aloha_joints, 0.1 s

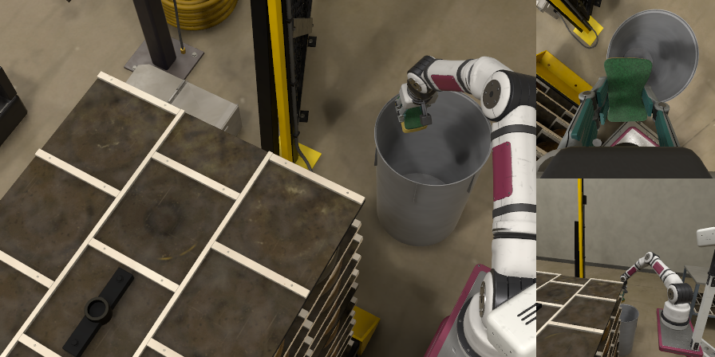R joints 66 71 27 76 -50 31 32, 687 -521 747, 15 -18 -97, -75 -66 0, 47. Torso joints 427. Camera 299 632 2621, 29 -38 -88, -86 -51 -7
[1.160, 1.232, 0.473, 1.328, -0.872, 0.537, 0.554, 0.39, 0.427]

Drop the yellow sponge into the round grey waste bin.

[1.167, 1.329, 0.440, 1.220, -0.866, 0.512, 0.543, 0.38, 0.428]
